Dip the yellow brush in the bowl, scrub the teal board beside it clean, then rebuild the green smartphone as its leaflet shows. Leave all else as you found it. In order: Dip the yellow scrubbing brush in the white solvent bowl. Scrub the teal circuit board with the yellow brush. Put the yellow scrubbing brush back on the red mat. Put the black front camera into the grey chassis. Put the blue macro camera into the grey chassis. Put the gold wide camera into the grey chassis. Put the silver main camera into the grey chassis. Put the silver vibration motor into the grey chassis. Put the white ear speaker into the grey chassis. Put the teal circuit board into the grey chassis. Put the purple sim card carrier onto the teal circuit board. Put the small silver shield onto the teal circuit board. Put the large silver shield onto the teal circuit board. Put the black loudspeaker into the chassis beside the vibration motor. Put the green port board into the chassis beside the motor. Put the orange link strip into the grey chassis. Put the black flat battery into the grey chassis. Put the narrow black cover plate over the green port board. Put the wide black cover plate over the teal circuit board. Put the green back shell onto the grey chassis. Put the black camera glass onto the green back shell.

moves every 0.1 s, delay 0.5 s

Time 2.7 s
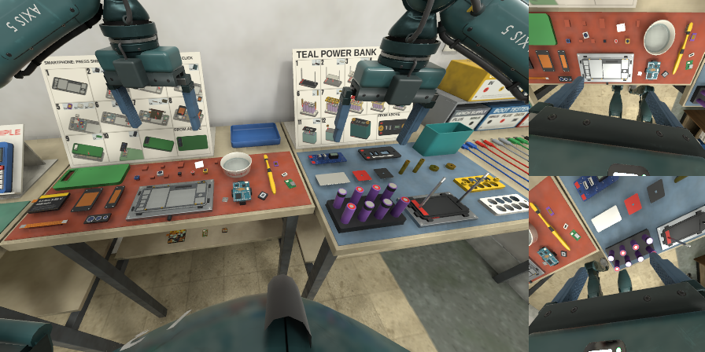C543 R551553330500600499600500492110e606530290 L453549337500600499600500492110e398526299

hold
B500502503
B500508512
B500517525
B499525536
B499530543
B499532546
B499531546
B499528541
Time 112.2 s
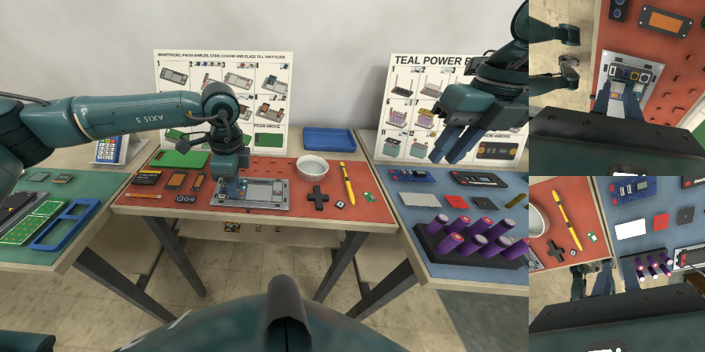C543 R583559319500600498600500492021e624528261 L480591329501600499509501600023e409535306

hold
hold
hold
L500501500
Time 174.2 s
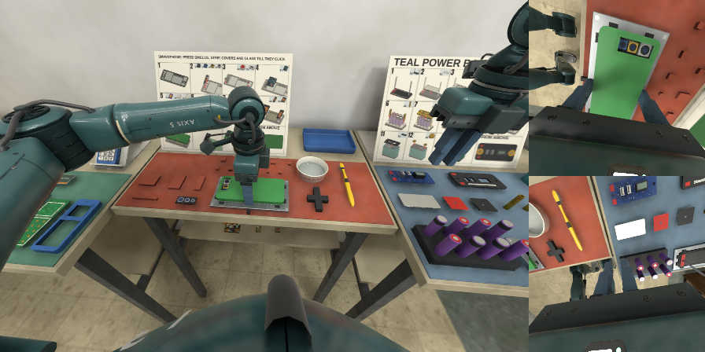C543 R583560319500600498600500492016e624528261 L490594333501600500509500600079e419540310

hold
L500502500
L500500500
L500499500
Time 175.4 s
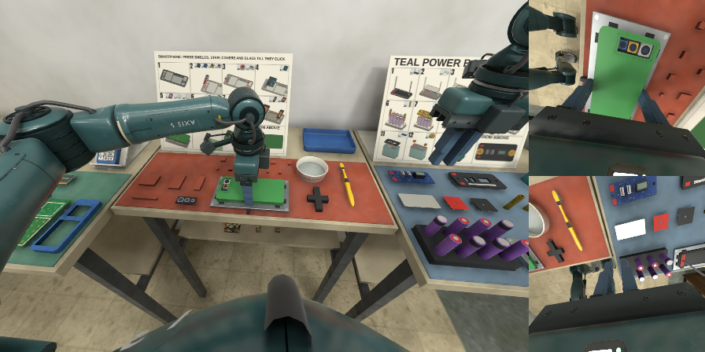C542 R585560325500600498600500494016e627528267 L492593336500600499507501600079e421540312

hold
Re500500500 L498490500e497491499
L493481499500500500460
L479483496500500500460
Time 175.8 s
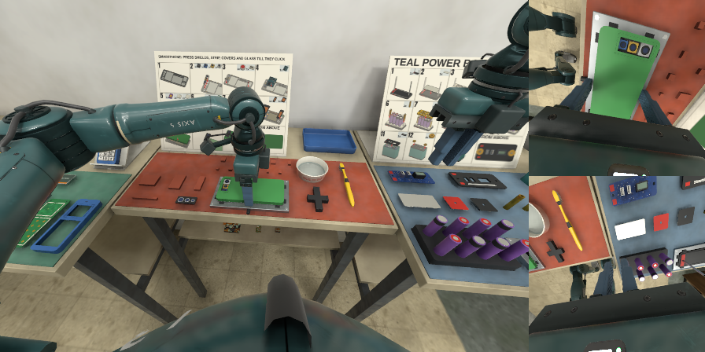C543 R583560319500600498600500492016e624528261 L490594333500600500509500600083e419540310

L464493494500500500460
L455498493500500500461
L452499493499500500500
L451500492
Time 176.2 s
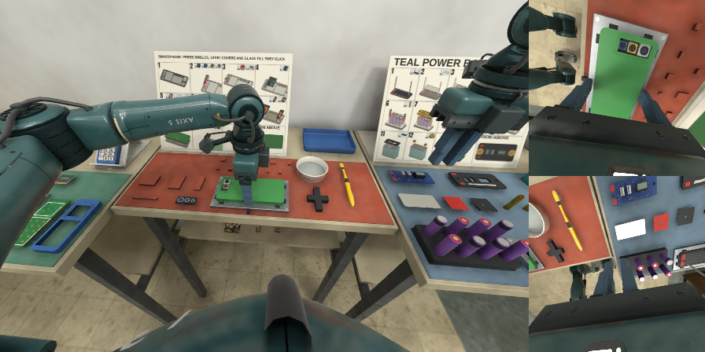C543 R583560319500600498600500492016e624528261 L489590333501600500509500600081e418537309

L451500492
L455501492
L461502493
L473506496
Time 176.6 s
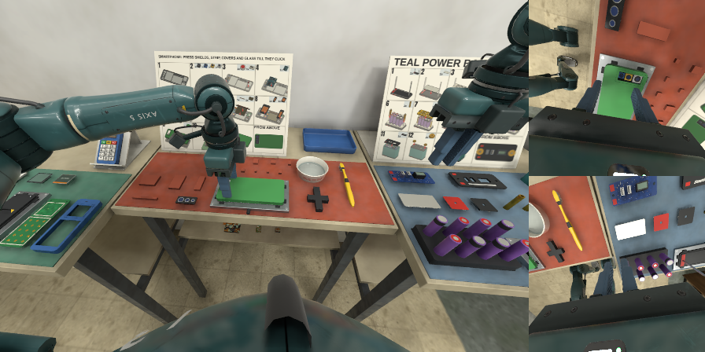C543 R583560319500600498600500492016e624528261 L472588330501600500509500600045e402537303

L484511498
L494509499
L498504500
hold
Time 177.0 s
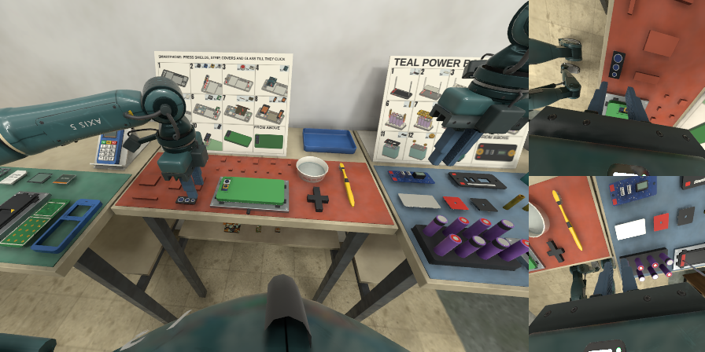C543 R583560319500600498600500492016e624528261 L454588327501600500509500600033e388538292

hold
hold
hold
hold
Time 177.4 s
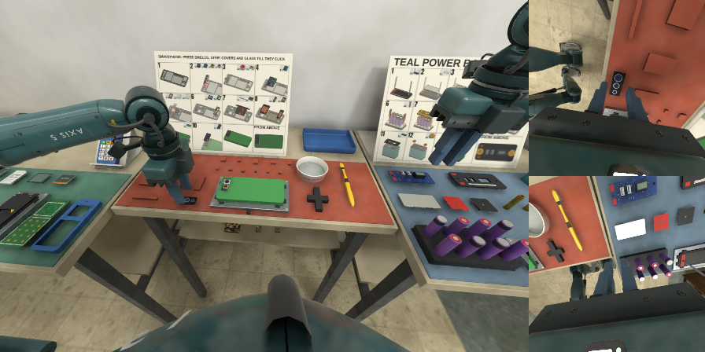C543 R583560319500600498600500492016e624528261 L450591326501600499509501600033e385539289

L500504500499500500495
L500509500
L500512500
L500510500
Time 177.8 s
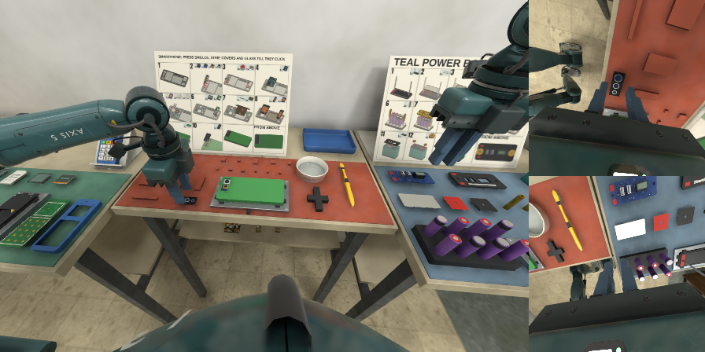C543 R583560319500600498600500492016e624528261 L450591326501600499509501600033e385539289

L500506500
hold
hold
hold
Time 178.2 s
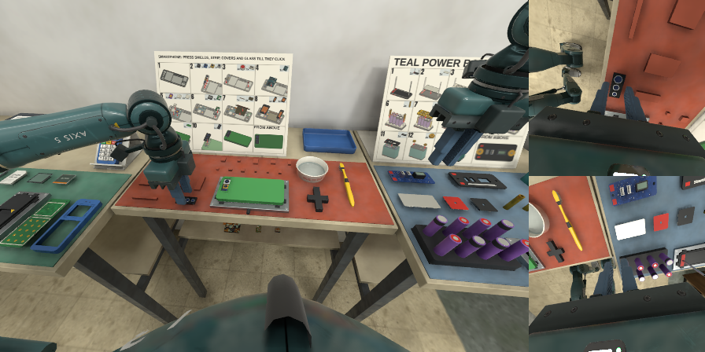C542 R585560325500600498600500494016e627528267 L452594329501600498507501600028e388540291

L500500500501500500494
hold
L499500500500500500500
hold
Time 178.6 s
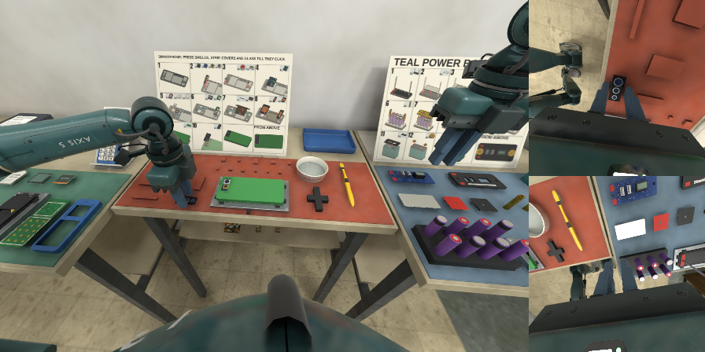C543 R583560319500600498600500492016e624528261 L450596326501600498509502600028e385541289

L500500500500500500497
hold
hold
hold
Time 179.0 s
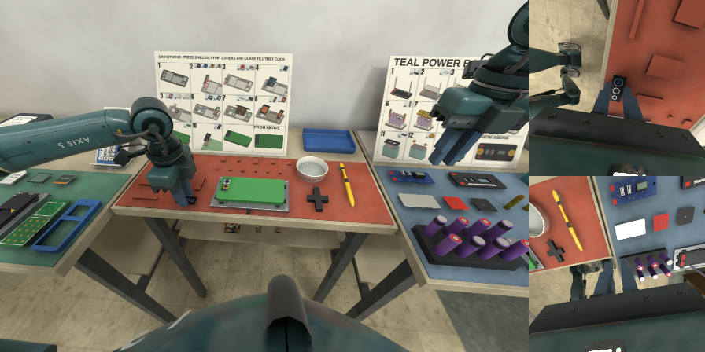C543 R583560319500600498600500492016e624528261 L450596326501600499509501600022e385541289

hold
hold
L501488501
L503478501500502500500
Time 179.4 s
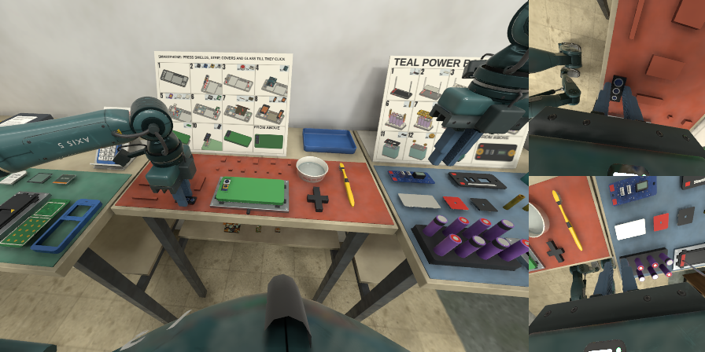C543 R583560319500600498600500492016e624528261 L449596326501600499509501600021e385541289

Re500500500 L507478503500511500500e506489506
L511489504499521500500e509491509
L514496507499529500500e512497512
L517499507500533500500e514500513
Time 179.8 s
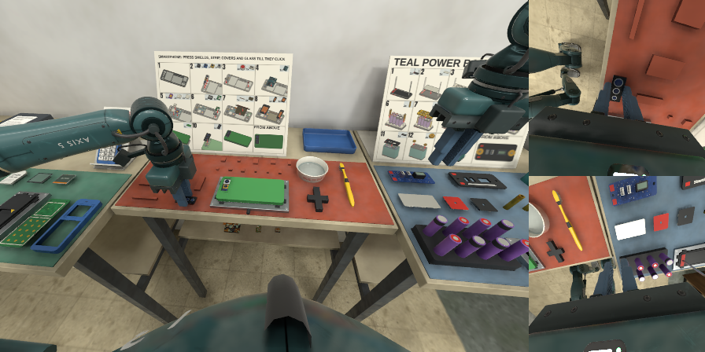C543 R583560319500600498600500492016e624528261 L450594326501600499509501600021e385541289

L518500508500535500500
L519500508500536500500
L518500508500535500500
L518500508501535500500
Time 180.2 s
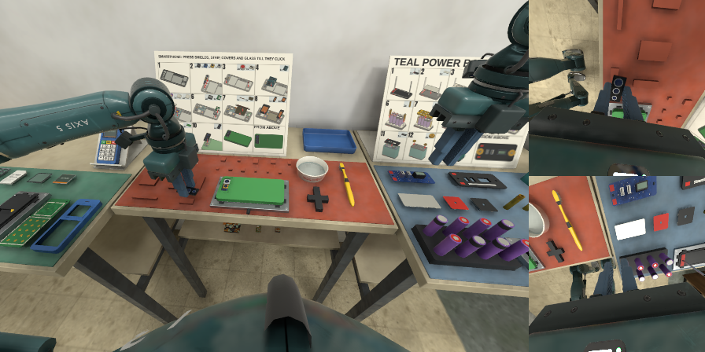C543 R583560319500600498600500492016e624528261 L454588328501600498535501594021e388537292

L519500508501535499500
L519500508500535499500
L519500508500535500500
L518500508500534500500
